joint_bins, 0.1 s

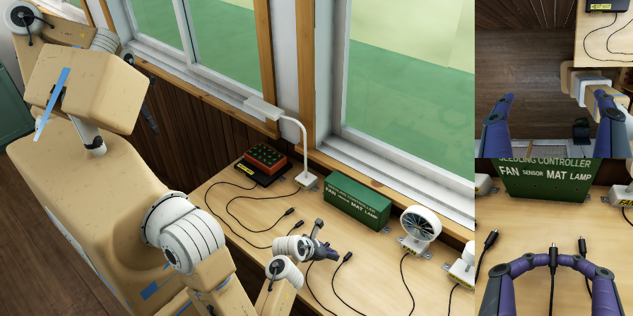R joints -8 28 -17 115 -6 -57 126, 417 -291 32, 69 2 -72, 3 -100 0, 8, tips 0 -14 129, 0 11 130. L joints -16 141 24 134 -52 32 -106, 277 341 296, 0 0 -100, 0 -100 0, 126, tips 0 75 146, 0 -74 147. Torso joints 650. Base. Camera -181 -715 1058, 46 59 -66, 71 -69 -13

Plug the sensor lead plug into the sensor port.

145 122 114 117 142 122 123 0 128 128 128 128 128 128 128 128 128 128 128 128 128 255 128 128 128 128 128 128 128 128 128 128
